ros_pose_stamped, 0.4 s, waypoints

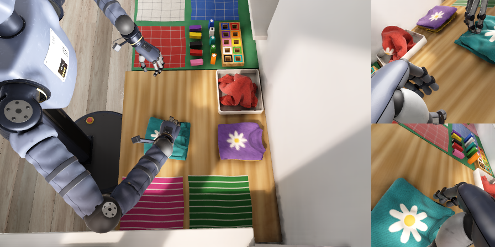R 426 -120 829, -4 6 -100, 23 97 5, 96, tips 15 -12 123, 21 106 124, 4 106 125, -12 107 122, -28 105 102. L 365 160 878, -2 -22 -98, -90 43 -7, 33, tips 15 -22 125, 21 -70 126, 4 -71 125, -12 -71 121, -28 -73 109. Base. Camera 488 -535 1985, 2 37 -93, 100 -3 1
right_pose: {position: {x: 0.4260, y: -0.1205, z: 0.8289}, orientation: {x: -0.117, y: -0.992, z: -0.028, w: 0.026}}
right_gripper: {position: 0.0960}
right_thumb: {thumb_x: 0.0149, thumb_y: -0.0122, thumb_z: 0.1230}
right_index: {index_x: 0.0212, index_y: 0.1058, index_z: 0.1242}
right_middle: {middle_x: 0.0043, middle_y: 0.1063, middle_z: 0.1250}
right_ring: {ring_x: -0.0125, ring_y: 0.1066, ring_z: 0.1218}
right_little: {little_x: -0.0281, little_y: 0.1046, little_z: 0.1021}
left_pose: {position: {x: 0.3645, y: 0.1597, z: 0.8781}, orientation: {x: 0.529, y: -0.842, z: 0.087, w: 0.068}}
left_gripper: {position: 0.0333}
left_thumb: {thumb_x: 0.0149, thumb_y: -0.0224, thumb_z: 0.1246}
left_index: {index_x: 0.0209, index_y: -0.0702, index_z: 0.1255}
left_middle: {middle_x: 0.0039, middle_y: -0.0712, middle_z: 0.1254}
left_ring: {ring_x: -0.0124, ring_y: -0.0711, ring_z: 0.1215}
left_little: {little_x: -0.0275, little_y: -0.0728, little_z: 0.1092}
base: {forward: 0.0000, left: 0.0000, turn_left: 0.000}

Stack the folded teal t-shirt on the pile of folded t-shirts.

right_pose: {position: {x: 0.4174, y: -0.1288, z: 0.8303}, orientation: {x: -0.198, y: -0.979, z: -0.045, w: 0.035}}
right_gripper: {position: 0.0668}
right_thumb: {thumb_x: 0.0150, thumb_y: 0.0074, thumb_z: 0.1244}
right_index: {index_x: 0.0211, index_y: 0.0862, index_z: 0.1256}
right_middle: {middle_x: 0.0043, middle_y: 0.0869, middle_z: 0.1255}
right_ring: {ring_x: -0.0124, ring_y: 0.0899, ring_z: 0.1219}
right_little: {little_x: -0.0276, little_y: 0.0940, little_z: 0.1072}
left_pose: {position: {x: 0.3621, y: 0.1293, z: 0.8736}, orientation: {x: 0.529, y: -0.842, z: 0.087, w: 0.068}}
left_gripper: {position: 0.0325}
left_thumb: {thumb_x: 0.0149, thumb_y: -0.0243, thumb_z: 0.1246}
left_index: {index_x: 0.0209, index_y: -0.0699, index_z: 0.1255}
left_middle: {middle_x: 0.0039, middle_y: -0.0707, middle_z: 0.1253}
left_ring: {ring_x: -0.0124, ring_y: -0.0707, ring_z: 0.1215}
left_little: {little_x: -0.0276, little_y: -0.0732, little_z: 0.1096}
base: {forward: -0.0007, left: 0.0000, turn_left: 0.000}
